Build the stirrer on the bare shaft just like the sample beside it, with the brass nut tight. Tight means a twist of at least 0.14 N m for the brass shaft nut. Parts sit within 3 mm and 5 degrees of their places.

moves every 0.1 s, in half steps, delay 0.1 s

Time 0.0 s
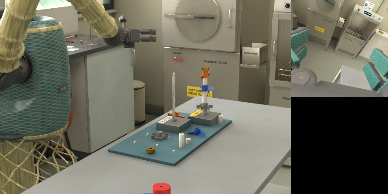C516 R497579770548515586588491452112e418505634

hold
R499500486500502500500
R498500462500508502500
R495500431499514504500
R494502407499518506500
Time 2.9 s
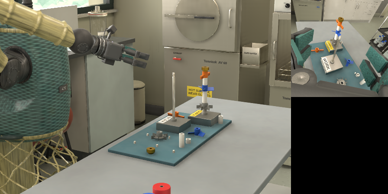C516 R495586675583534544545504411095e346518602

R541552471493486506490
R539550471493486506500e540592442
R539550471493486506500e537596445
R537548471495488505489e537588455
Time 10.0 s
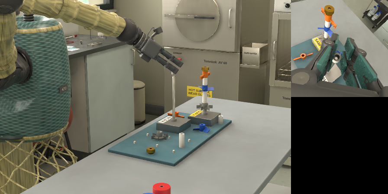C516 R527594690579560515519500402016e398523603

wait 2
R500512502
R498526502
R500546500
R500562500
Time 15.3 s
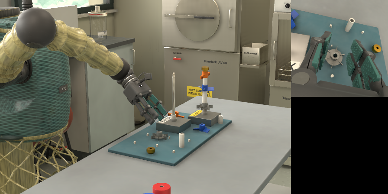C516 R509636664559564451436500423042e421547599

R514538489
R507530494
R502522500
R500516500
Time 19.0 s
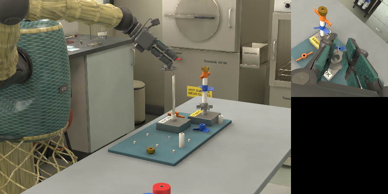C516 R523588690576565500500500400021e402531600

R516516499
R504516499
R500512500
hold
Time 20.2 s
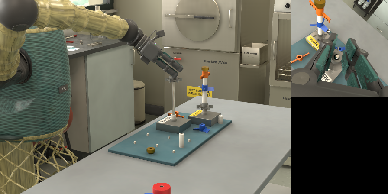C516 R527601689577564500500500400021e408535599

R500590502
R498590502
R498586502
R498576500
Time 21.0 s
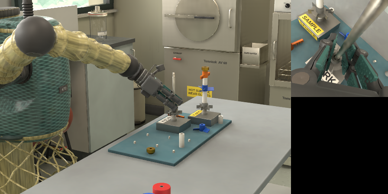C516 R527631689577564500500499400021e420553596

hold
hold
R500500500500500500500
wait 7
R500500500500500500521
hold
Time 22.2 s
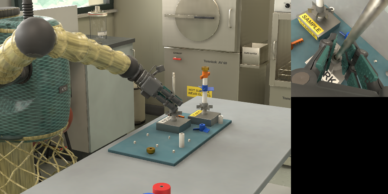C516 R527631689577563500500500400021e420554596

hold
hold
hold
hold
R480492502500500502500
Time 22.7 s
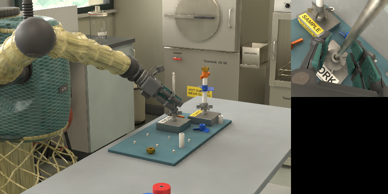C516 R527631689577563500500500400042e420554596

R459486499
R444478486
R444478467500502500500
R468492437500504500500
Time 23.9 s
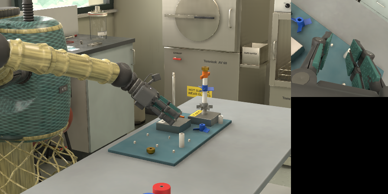C516 R523631649578561489486500401039e390560582

R512502461500506498500
R506500482
hold
hold
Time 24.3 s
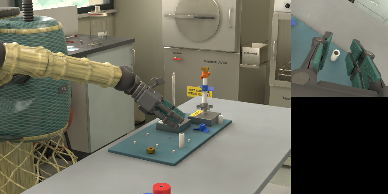C516 R525631641579560487483500401039e388562580

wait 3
R498498502
hold
R500498502
hold
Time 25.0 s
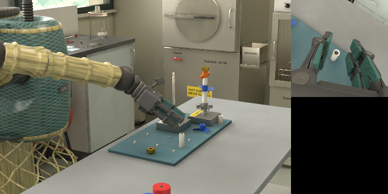C516 R525631641579560486483500402039e388562580

hold
R510512500
R520526498
R526538496
R526544496
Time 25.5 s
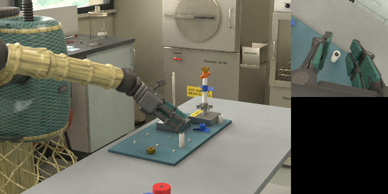C516 R527634641579560486483500402039e390563581

R518538498
R510532500
R502524502
R500516500
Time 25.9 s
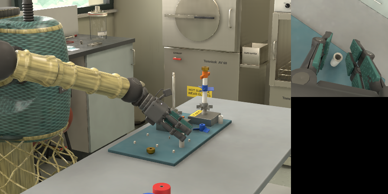C516 R531642640578560486482500402039e395567581

R500508500
hold
hold
R500498502498500500461
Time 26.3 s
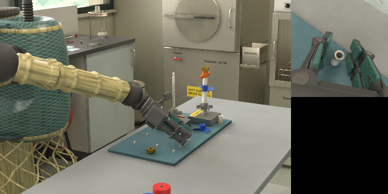C516 R531645640579560486483500402039e396569581

hold
hold
hold
hold
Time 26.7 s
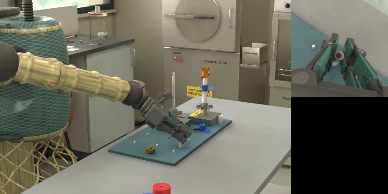C516 R531644640578560486483499402016e396568581

hold
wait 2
R500480500e494496499
R499458504
R493440522
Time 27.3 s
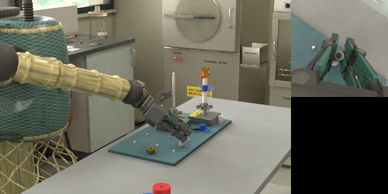C516 R531642640578560486482500402015e396568581

R487430542
R482430557
R478432566
R475434571
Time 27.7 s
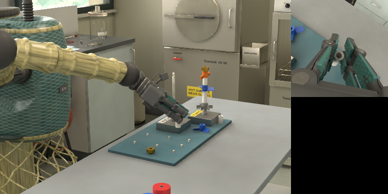C516 R528627650578560486483500402015e395560583

R475432571
R472430568
R471430566
R471430566
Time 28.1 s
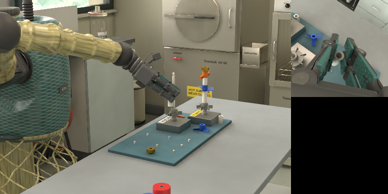C516 R522612665578560486483499402015e397549588

R473428565
R476430569e511450532
R483432571
R491438572
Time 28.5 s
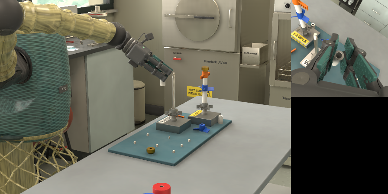C516 R517599677578560486483499402015e399537594

R495444571
R496460556502502500500
R500474537
R501490516
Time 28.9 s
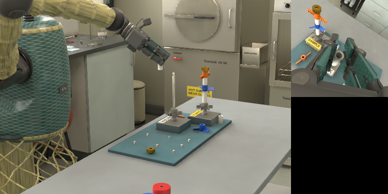C516 R515587693578560485482500402015e404527603

hold
hold
hold
R517500494
R536502488
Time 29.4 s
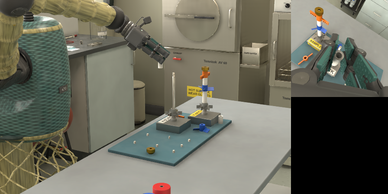C516 R515586694578560486482500402015e405525605

R551508483
R553512480
R538514486
R519514494
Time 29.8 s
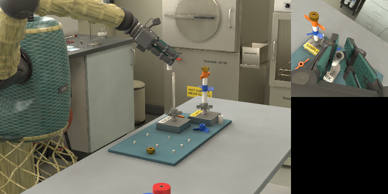C516 R523587691578561486482500402015e409527605

R504514501
R500514502
hold
R500502500
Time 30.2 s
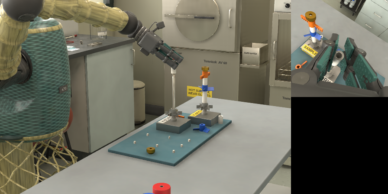C516 R527591689578560486482500402015e411529605

hold
hold
R500512500
R500526500
R500544502
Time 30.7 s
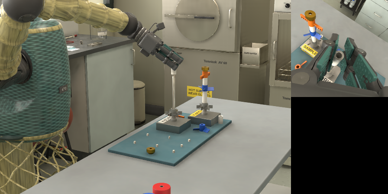C516 R527592689578560486482500402015e411530605

R500560502
R498572502500498500500e528538490
R498580502e532544489
R498582502e533544493
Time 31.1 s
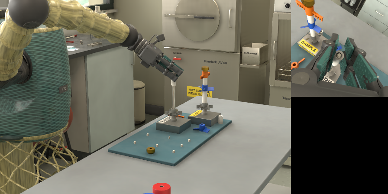C516 R527602689578560486482500402015e416535603

R498578502e532542495
R498562502e526536496
R498546502
R498528502
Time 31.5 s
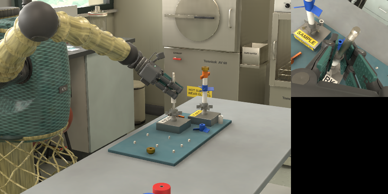C516 R527620689579560486482500402016e423544602

R498516502
R498508502
hold
hold
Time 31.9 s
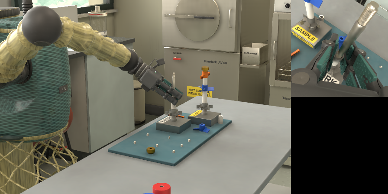C516 R527625689579560486482500402015e424547602

R500500502
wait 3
R500500502500500500526
hold
hold
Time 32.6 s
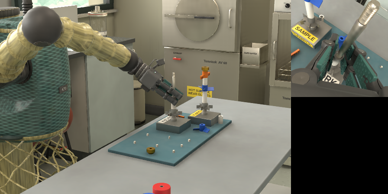C516 R527625689579560486483500402016e424547602

hold
hold
R500498500
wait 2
R479490505
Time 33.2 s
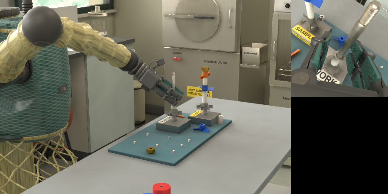C516 R528625689579560486483500402042e424547602

R456480506
R436476496500494500500
R430484479500486502500
R445498453500476502500
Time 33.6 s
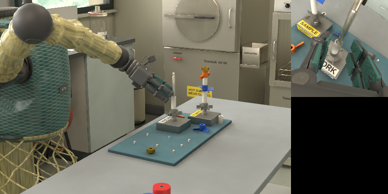C516 R517621689579560489486500401042e418545599

R469512435500468500500
R502516436500464498500
R531514446500462500500
R561512460500462500500
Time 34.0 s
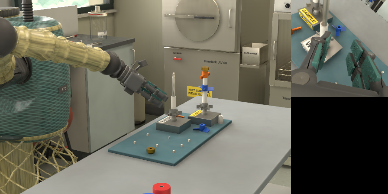C516 R513623676580560508510500400042e395552586

R582508472502462500500
R593512486502464500500
R592514500500466500500e568438550
R568514510500474498500e564446549
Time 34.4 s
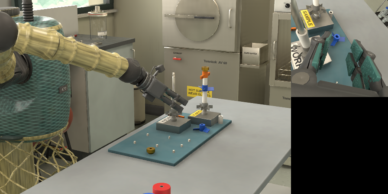C516 R531626671575559530537501407042e396548588

R544510515500482498500e551456544
R530512516500486500500
R530510514500488500500
R530508516498490500500e565400609
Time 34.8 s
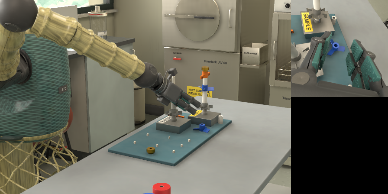C516 R539628673570559540549501413042e408535599

R528508516498488500500e564422603
R528512514500488500500e556456578
R521514512500492500500e539482547
R510506508498496500500e516496519
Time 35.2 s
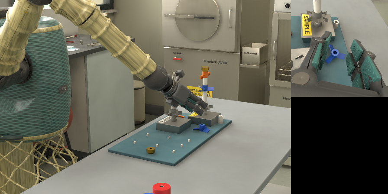C516 R547631677566559546557500418042e422519620

hold
hold
hold
hold
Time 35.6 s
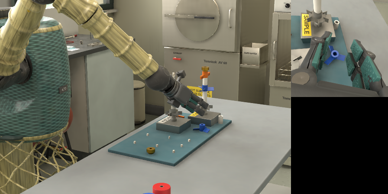C516 R547631678566559547558500419042e424518623

R508510507
R517524513
R524538517
R525544519
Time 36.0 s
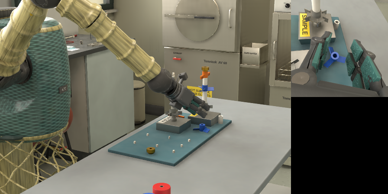C516 R550635680566559547558500419042e426521621

R517538513
R510532506
R503524503
R500516502
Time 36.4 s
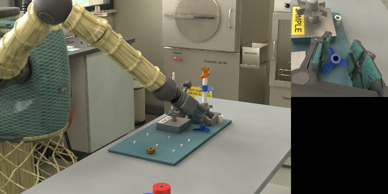C516 R553643682566559547558500419042e431533615

R500508500
hold
hold
R500498500502500500460
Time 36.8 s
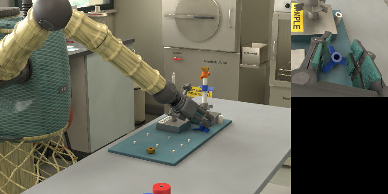C516 R553645682566559547558500419042e431537612

R500498500502500500460
R500500500500500500463
hold
hold
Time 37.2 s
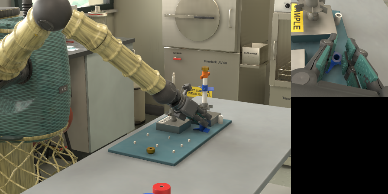C516 R553644682566559547558500419020e431537612

hold
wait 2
R500476502
R500454500500502500500
R496446499498508500500
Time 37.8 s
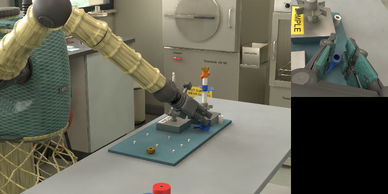C516 R554641681566558547558500418020e430535613

R495448497498514500500
R495450487502516500500e449550427
R492444483502518500500
R488426484500528500500e444552432
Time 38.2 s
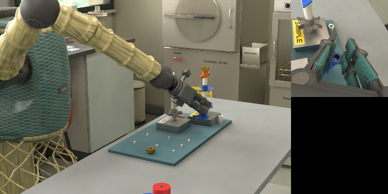C516 R552630680570559540549500413020e423535608

R485410481500536498500e449528454
R483408477500538498500e456500477
R479410480500540500500e462478494
R472414486500540500500e466464505
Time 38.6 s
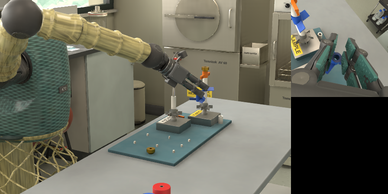C516 R548611675578559520525500403020e411540598

R462412494500538500500
R453412500500538500500
R445420510498538500500
R438434524498538500500
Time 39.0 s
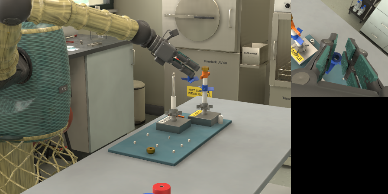C516 R539592673581558497496501400020e404531600

R435450541498540502500
R440470554498540502500
R446490569498538502500
R452508578500538502500
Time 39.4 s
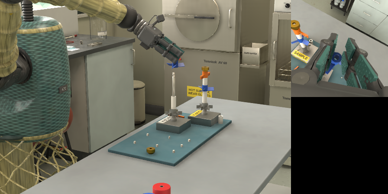C516 R527583681578558477471500404020e402516611

R461518574500534502500
R474518559498524502500
R485514536498514502500
hold
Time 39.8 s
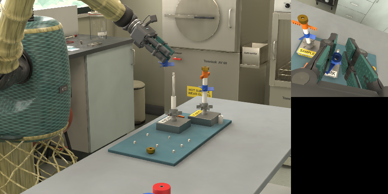C516 R518585696570558459449500414020e413505629

R499502504
hold
R500502502
hold
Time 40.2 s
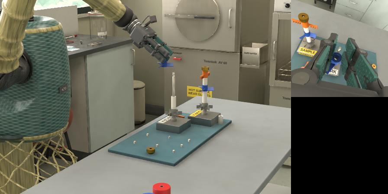C516 R517586697569559457447500415020e415504632

hold
R500502500
hold
hold
hold
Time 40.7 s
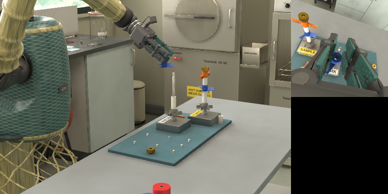C516 R518586697569559457447500415020e415504632

R513502487500504500500
R527504474500506500500
R535508466500508500500
R535508466500508498500
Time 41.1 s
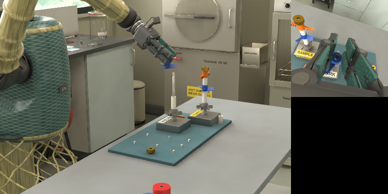C516 R521587694567559455445500417020e416505632

R524510478
R512514489500502500500
R503516497
R502514500
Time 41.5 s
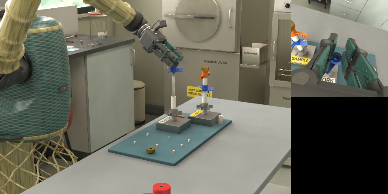C516 R526590689566559453442500419020e419507631

hold
hold
hold
hold
hold
